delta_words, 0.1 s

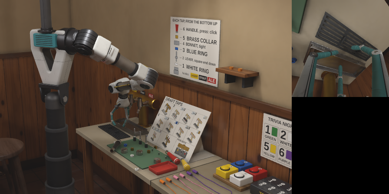R -155 823 2449, -5 97 23, -53 -22 81, 65, tips 0 -15 199, 43 25 199, -46 26 199. Base. Camera 882, 0 25 97, 100 0 0

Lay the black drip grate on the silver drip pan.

R left 5 up 2 near 4 tipaway 0 close 14t500501500i490494500m510494500 B500500500
